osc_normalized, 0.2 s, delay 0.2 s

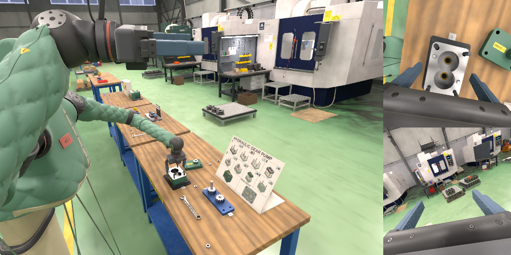R 600 -458 873, 100 3 -7, 2 -99 -11, 110. L 584 345 95, -8 24 -97, 95 32 0, 108. Base. Camera 539 -869 881, 12 91 -38, 99 -16 -5

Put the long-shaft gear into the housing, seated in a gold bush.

[-0.003, 0.005, 0.003, 0.000, 0.000, 0.000, -1.00, 0.087, -0.080, 0.114, 0.029, 0.002, -0.236, -0.09, 0.000, 0.000, 0.000]
